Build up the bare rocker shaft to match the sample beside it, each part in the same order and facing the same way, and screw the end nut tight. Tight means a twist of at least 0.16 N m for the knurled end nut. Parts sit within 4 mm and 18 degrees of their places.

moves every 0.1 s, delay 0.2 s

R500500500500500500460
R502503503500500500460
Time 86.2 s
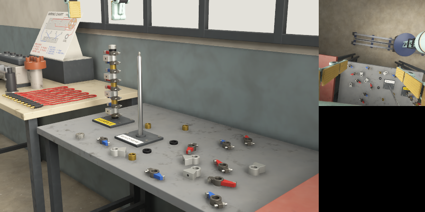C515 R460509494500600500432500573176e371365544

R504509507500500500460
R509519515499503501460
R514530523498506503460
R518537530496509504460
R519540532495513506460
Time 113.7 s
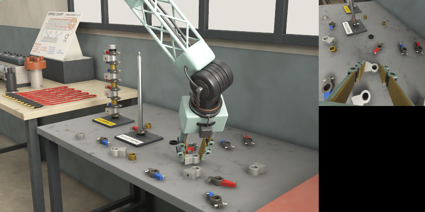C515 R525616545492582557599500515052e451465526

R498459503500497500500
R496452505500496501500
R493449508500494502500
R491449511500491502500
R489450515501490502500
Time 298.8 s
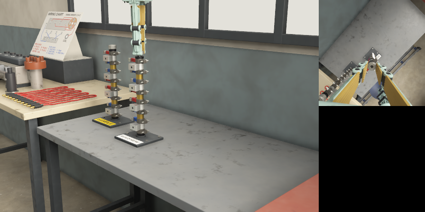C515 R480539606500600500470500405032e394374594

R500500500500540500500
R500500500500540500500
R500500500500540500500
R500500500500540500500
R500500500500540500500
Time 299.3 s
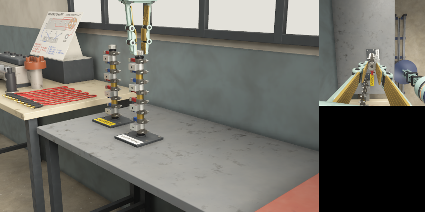C515 R480539606500600500412500452032e394374594

R500500500500539500500
R500500500500540500500
R500500500500540500500
R500500500500540500500
R500500500500539500500
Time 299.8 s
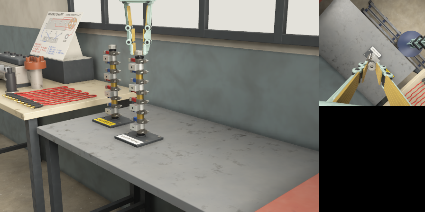C515 R480539606500600500404500527032e395374594

R500500500500539500500
R499500500501540500500
R499500500500540500500
R499500500500540500500
R499500500500540501500
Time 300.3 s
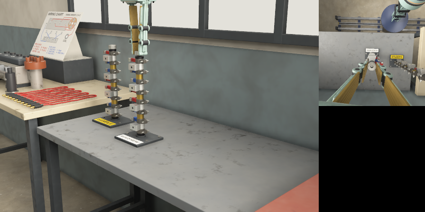C515 R480540606501600500455500589032e395374594

R499500500500540500500
R499500500500540500500
R499500500501539500500
R499500500501539501500
R499500500501540500500
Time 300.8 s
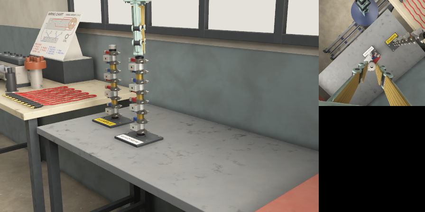C515 R480540606500600500529500596032e394374594

R499500501500540500500
R499500501500540500500
R500500501501540500500
R500500500501540500500
R500500500501540500500
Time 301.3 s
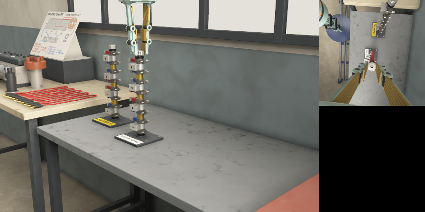C515 R480540606500600499583500555032e395374594

R500500501501539500500
R500500501500539500500
R500500501500540500500
R500500501501540500500
R500500501501540500500
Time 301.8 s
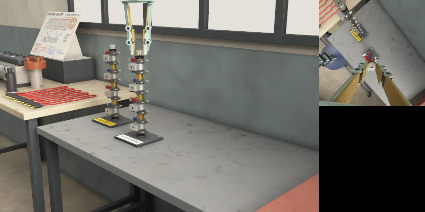C515 R480540606500600499598500483032e395375594

R500500501500540500500
R500500501500539500500
R500500501501539500500
R500500501501535500500
R500500501500520500500
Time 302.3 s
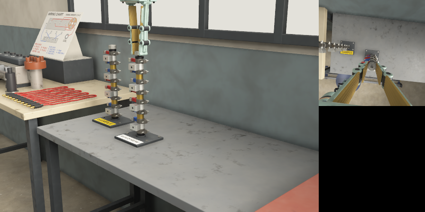C515 R480540606500600500559500419032e395375594

hold
hold
R500500500500499500512
hold
hold
R500500500500500500500
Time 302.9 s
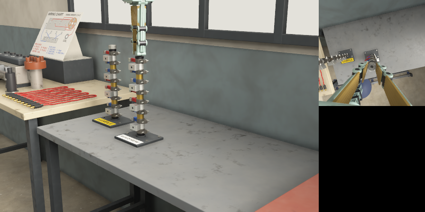C515 R480540606500600500537500407032e395375594

hold
R500500500500488500500
R500500500500471500500
R500500500500462500500
R500500500500460500500
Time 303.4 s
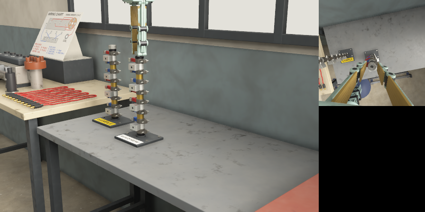C515 R480540606500600500549500413044e395375594

R500500500500460500500
R500500500500460500500
R500500500500460500500
R500500500500461500500
R500500500500461500500
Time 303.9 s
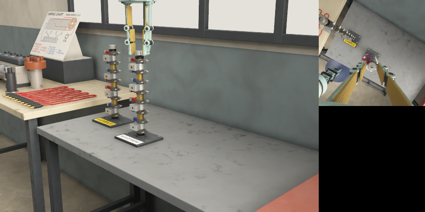C515 R480540606500600500596500471044e395375594

R500500500500460500500
R500500500500460500500
R500500500500461500500
R500500500500461500500
R500500500500460500500
